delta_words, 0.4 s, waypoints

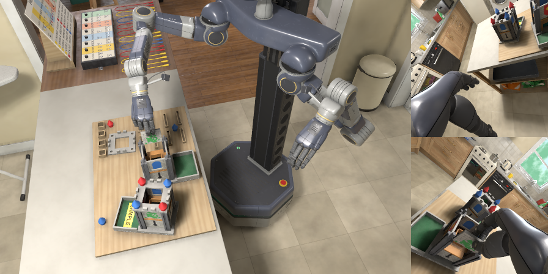R -243 994 873, 0 99 -16, 19 -16 -97, 2, tips 15 39 125, 24 55 125, 6 56 126, -10 43 56, -22 42 50. L 287 940 715, 0 100 0, 74 0 67, 96, tips 15 12 123, 21 -106 124, 4 -106 125, -13 -107 122, -28 -104 102. Base. Camera 1219, -3 77 64, 100 3 0

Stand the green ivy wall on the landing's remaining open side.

R right 1 near 6 tipaway 6 tipleft 1 close 2t502511497i499495498m500495498r500500500l500500501 L right 1 B500500500
